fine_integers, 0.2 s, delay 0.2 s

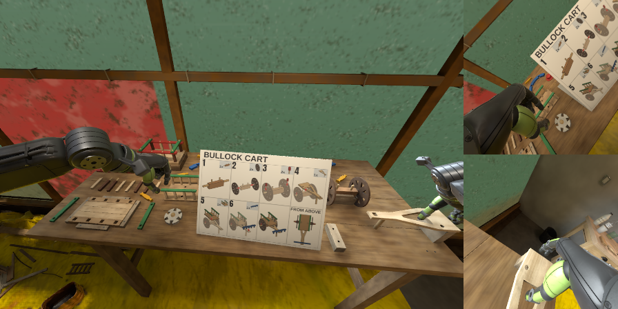R 493 -652 84, 0 0 -100, -1 -100 0, 84, tips 15 -3 124, 23 96 125, 6 97 125, -10 40 66, -22 39 60. L 445 249 210, 1 1 -100, -94 34 -1, 10, tips 15 -29 124, 15 -64 125, 6 -43 74, -10 -40 66, -22 -39 59. Base. Camera 108 7 581, 81 7 -58, 8 -100 0
49333,-65191,8409,31390,-81,28,8448,1463,-286,12407,2324,9641,12542,625,9684,12523,-983,4020,6577,-2167,3902,5985,44456,24888,20987,-17906,25658,-4,986,1530,-2909,12404,1544,-6447,12532,614,-4342,7415,-985,-4015,6592,-2163,-3941,5911,0,0,0

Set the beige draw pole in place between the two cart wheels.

49330,-65190,8410,31389,-83,28,6738,1475,759,12415,2419,8747,12543,621,8810,12522,-991,4033,6552,-2148,3903,5996,44471,24884,20982,-17907,25657,-12,953,1522,-2987,12403,1481,-6358,12522,607,-4353,7437,-994,-4028,6526,-2141,-3947,5911,2,-12,1
